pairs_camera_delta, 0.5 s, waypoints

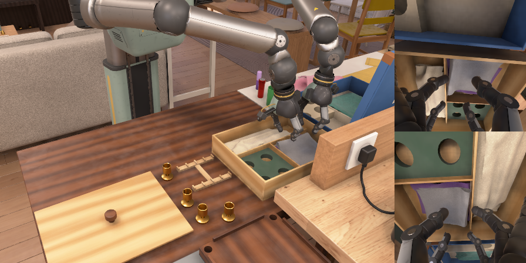R 285 2 1129, 21 74 64, -53 -46 71, 40, tips 0 -30 145, 23 102 129, 0 28 147, -23 103 129. L 366 -21 1161, -14 87 47, 52 47 -72, 40, tips 0 30 145, 23 -102 129, 0 -28 147, -23 -98 133. Base. Camera 1505, 0 -84 -55

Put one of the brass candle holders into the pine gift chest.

R: position x=-1 y=-27 z=-23 rotation rx=-1.4 ry=+0.5 rz=-0.7 grip=+1 thumb thumb_x=+0 thumb_y=-1 thumb_z=+0 index index_x=+0 index_y=+0 index_z=+0 middle middle_x=+0 middle_y=+0 middle_z=+0 ring ring_x=+0 ring_y=+0 ring_z=+0 | L: position x=+0 y=-28 z=-23 rotation rx=-1.5 ry=+0.5 rz=-0.7 grip=+1 thumb thumb_x=+0 thumb_y=+0 thumb_z=+0 index index_x=+0 index_y=+0 index_z=+1 middle middle_x=+0 middle_y=+0 middle_z=+0 ring ring_x=+0 ring_y=-4 ring_z=-4 | base forward=+0 left=+0 turn_left=+0.0
